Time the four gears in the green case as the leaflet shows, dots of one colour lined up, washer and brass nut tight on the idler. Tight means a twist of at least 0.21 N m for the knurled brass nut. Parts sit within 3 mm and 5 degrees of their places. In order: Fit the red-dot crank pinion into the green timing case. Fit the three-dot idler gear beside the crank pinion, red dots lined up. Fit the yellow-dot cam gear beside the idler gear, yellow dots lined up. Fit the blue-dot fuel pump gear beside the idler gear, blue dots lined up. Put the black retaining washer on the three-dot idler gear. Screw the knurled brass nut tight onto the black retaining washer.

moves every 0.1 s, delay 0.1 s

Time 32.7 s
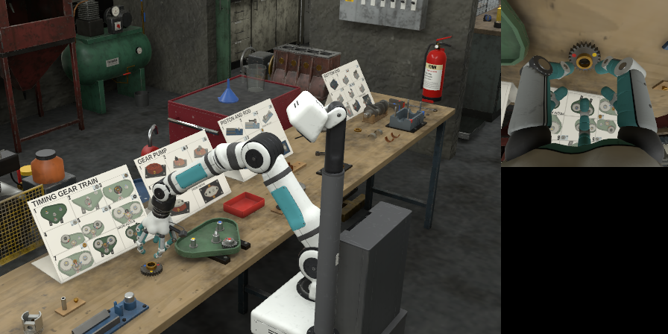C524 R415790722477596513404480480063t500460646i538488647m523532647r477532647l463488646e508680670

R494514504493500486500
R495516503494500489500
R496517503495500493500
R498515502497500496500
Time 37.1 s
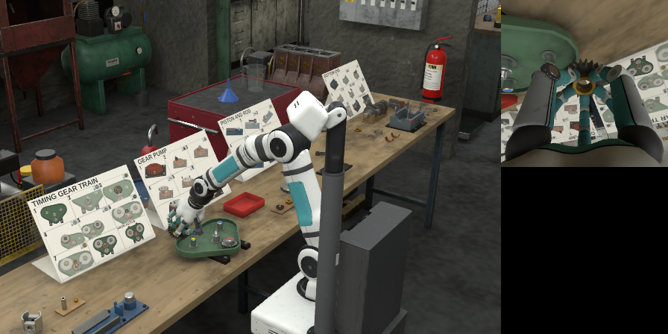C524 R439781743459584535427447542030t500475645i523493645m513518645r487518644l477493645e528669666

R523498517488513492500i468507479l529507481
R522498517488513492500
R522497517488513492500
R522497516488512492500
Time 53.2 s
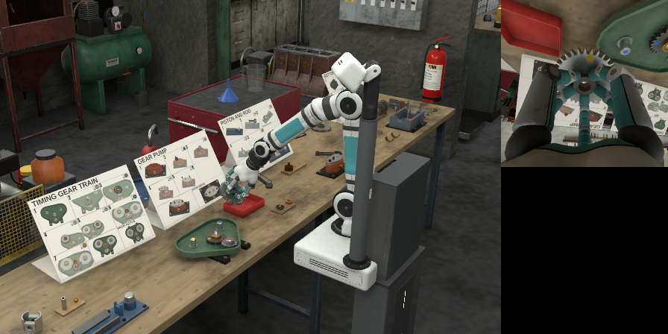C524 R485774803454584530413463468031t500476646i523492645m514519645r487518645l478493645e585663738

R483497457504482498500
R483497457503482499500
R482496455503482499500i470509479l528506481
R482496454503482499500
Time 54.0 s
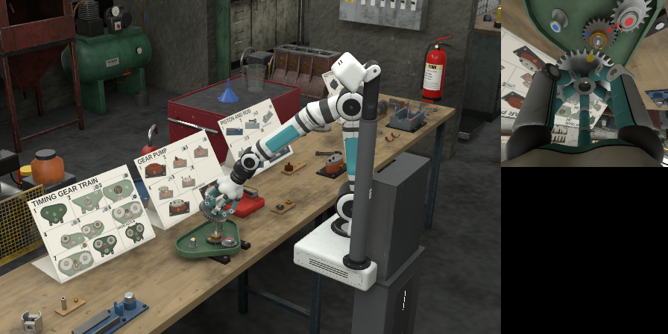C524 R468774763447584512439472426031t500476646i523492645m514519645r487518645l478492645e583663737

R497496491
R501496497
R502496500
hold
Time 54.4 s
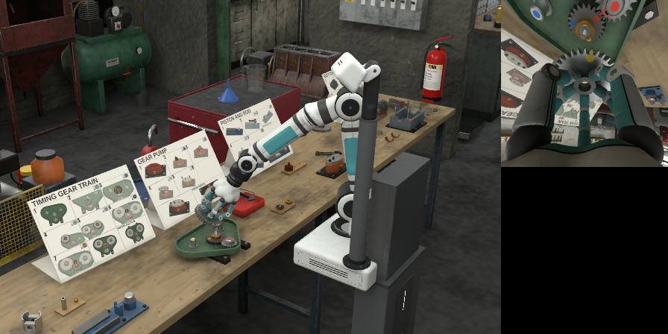C524 R465774757447584510441471425031t500476646i523492645m514519645r487518645l478492645e582663737

hold
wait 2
R503496501
hold
Rr516478483
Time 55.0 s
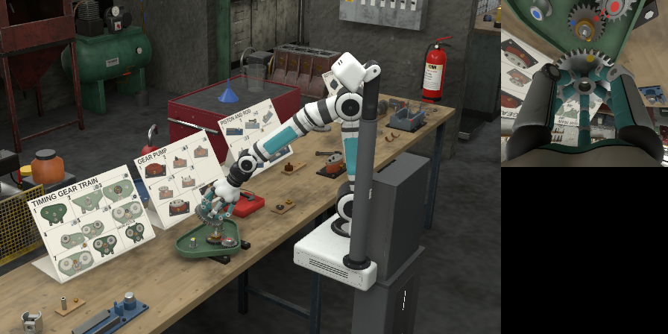C524 R465774757446584510440471425031t500476646i523492645m514519645r487518645l478492645e582663737

hold
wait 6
R494500499501497498500
R486503498501494494500
R482505497501492489500
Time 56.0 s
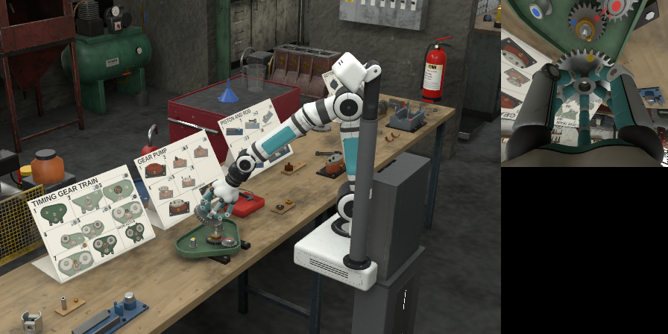C524 R463775757448585509442473423031t500476646i523492645m514519645r487518645l478492645e580663737

R483505497502491486500
R484505497502491485500
R484505497501491484500t501523486i469508479m484476482
R485507497500490484500
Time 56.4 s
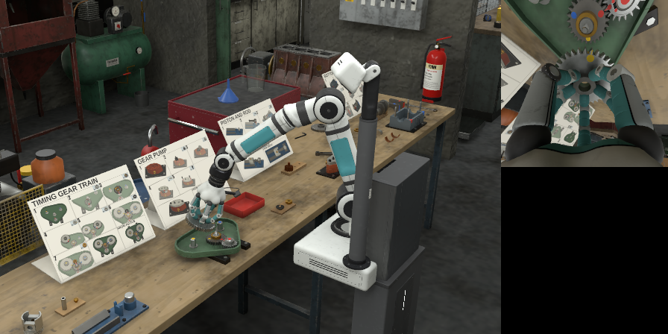C524 R456779756467594505448487416031t500476646i523492645m514519645r487518645l478492645e565667739

R485508498500490485500
R487509498499490485500
R490510498499490486500
R493512499499492490500
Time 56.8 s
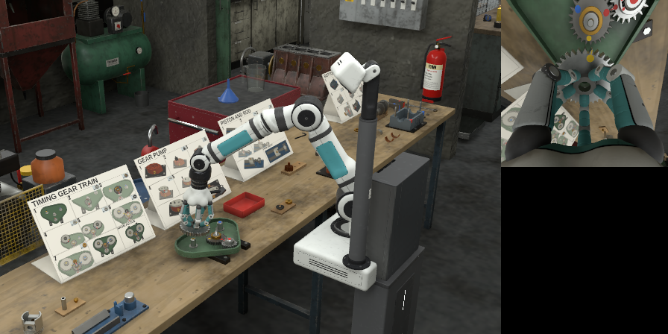C524 R450785755491600501459497409031t500476646i523492645m514519645r487518645l478492645e548674741

R496513499500494494500
R499511500500497497500
R501509500
R501508500i469508478l527508481
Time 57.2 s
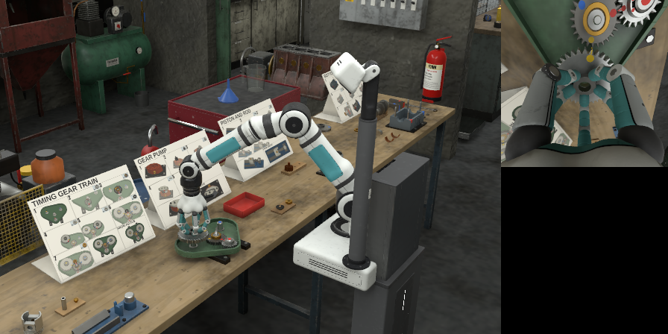C524 R448792754499600500466500406031t500476646i523492645m514519645r487518645l478492645e538680742

R502509500500500500500
R501509500
R501509500
R502508500
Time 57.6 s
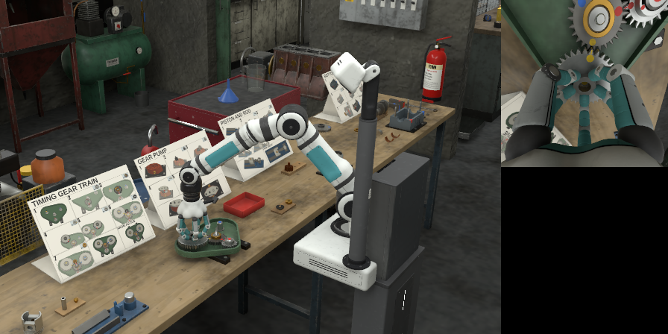C524 R448797754500600500466500406031t500476645i523492645m514519645r487518645l478493645e536682743

R502506500
R501502500
hold
hold
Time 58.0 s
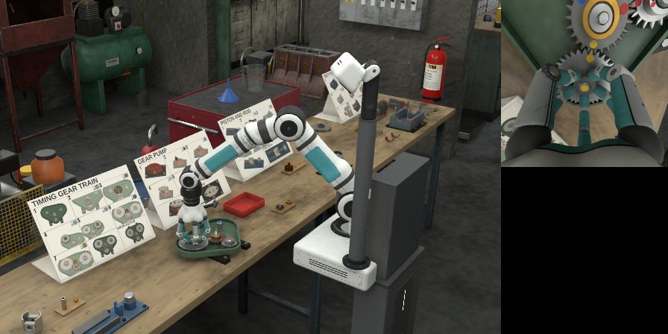C524 R448801754500600500466500406031t500476645i523492645m514519645r486518645l478493645e534683743

R502499500t501518490i475506485m488481487r512483489l522505487
Rt500506497i491502496m496493496r504494497l508502496
Rt500499500i500500501m500500501r500499500l500500501
Ri501500500m501500500r500500499l499500500
R502499501t500499500m501500500r500500499
Ri501500499m500500499r500500499l500500499
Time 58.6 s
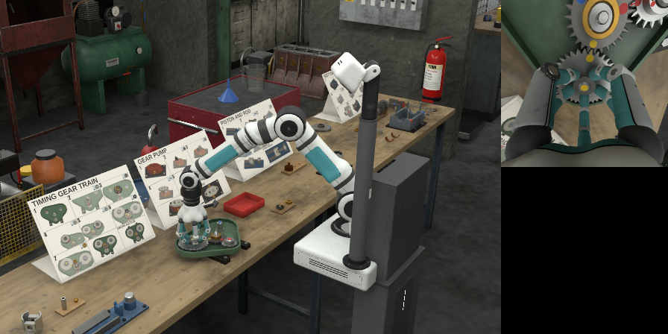C524 R448801754499600500466500406035t500474646i525492646m515521646r485520646l475492646e534683743

Rt500498499i502499499m501502499r499502499l498499499
Rt500494500i506498500m503505500r496505500l494498500
Rt500492501i506498501m505506501r495507501l493497501
Rt500495501m503505501r496505501l495498501
R501497500t500497501r498503501
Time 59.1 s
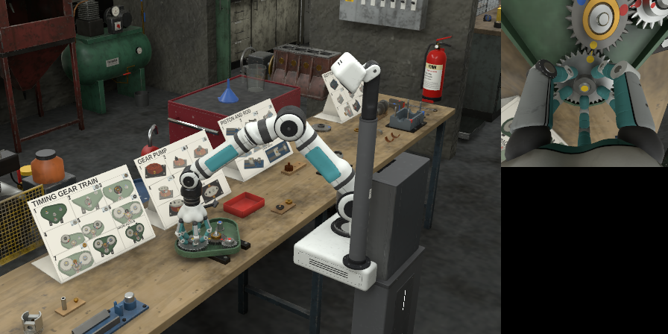C524 R448801754500600500466500406047t500468646i530490646m519525646r481525646l470490646e534683743

R501488500t500498501r500501501
R502477502t500499501
R506471511500504504500
R511471521501508507500t500501500l499500501
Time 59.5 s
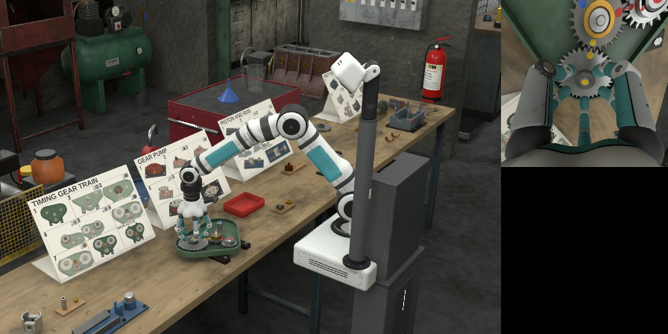C524 R448795755499600500466500406051t500466647i531490646m519527646r480527647l469490646e536682743

R513478525501511510500
R513487525501513512500
R513493525501515512500
R513494525501515512500
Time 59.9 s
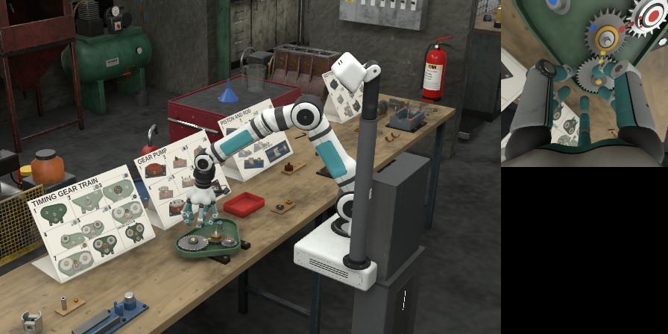C524 R453787766484599503450494414050t500467647i531490646m519527646r481527647l468490647e548674745

R512495525501515512500
R512496525501515512500
R513497525501514512500
R513497525501514512500
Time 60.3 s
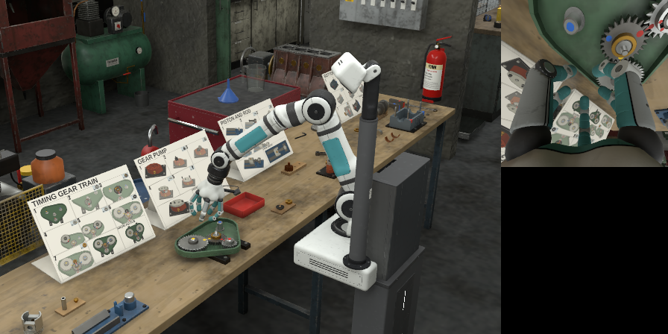C524 R457786777468594510434485427050t500467647i531490646m519527646r481527647l468490647e557670745

R513497525500515512500
R513497525500515512500
R513497526500515512500
R513496527499515511500
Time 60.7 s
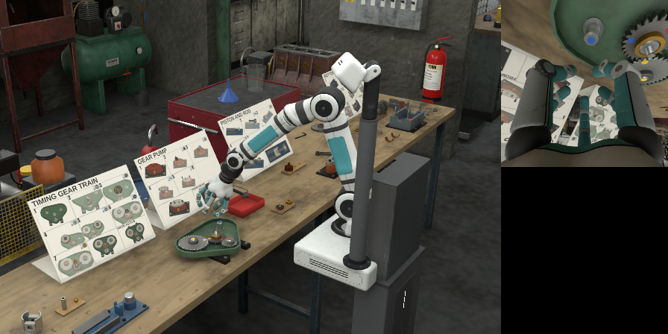C524 R462784788454587518423472442050t500467647i532490646m519527646r481527647l468490647e564667746

R514496530497516508500
R515496532496517506500
R515497533495518504500
R515496534495518503500
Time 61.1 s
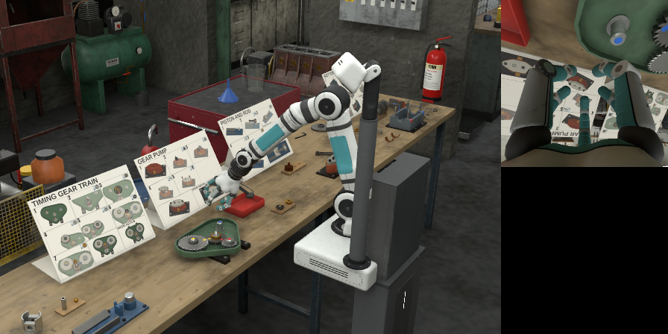C524 R467783801450583526416460464050t500467647i532490646m519527646r481527647l468490647e568666747

R515496534494518503500
R515496533494517504500
R515496533495517505500
R515496534495518504500
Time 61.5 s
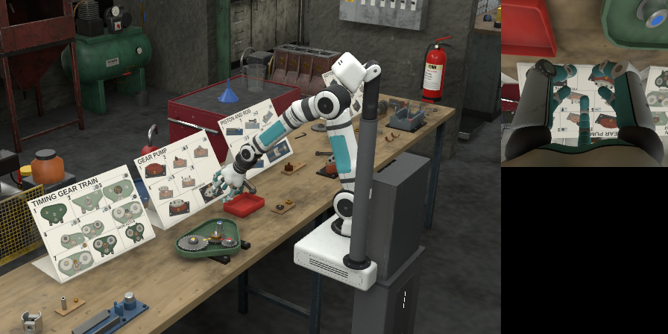C524 R473782815453583531412454490050t500467647i532490646m519527646r481527647l468490647e569667750

R515496534495518504500
R515496533495518505500
R515496533495518505500
R516496533495517505500
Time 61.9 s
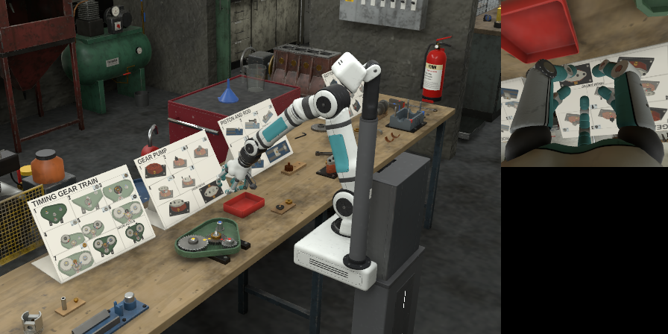C524 R478781828456582536416448514050t500467647i532490646m519527646r481527647l468490647e569667753

R515495534497515504500
R515495532498512503500
R512497526499507501500
R509498518500503500500
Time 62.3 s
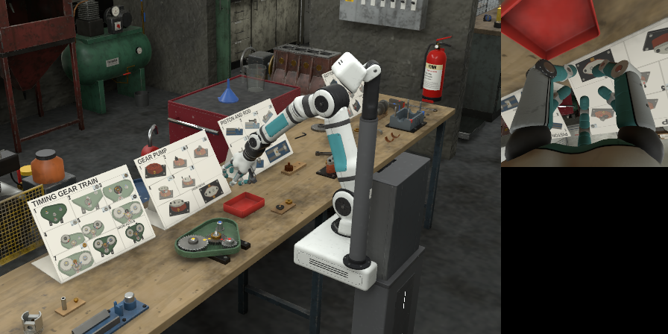C524 R484779842460582541424445535050t500467647i532490646m519527646r481527647l468490647e568668757

R505498509
R503499503501501500500
hold
hold
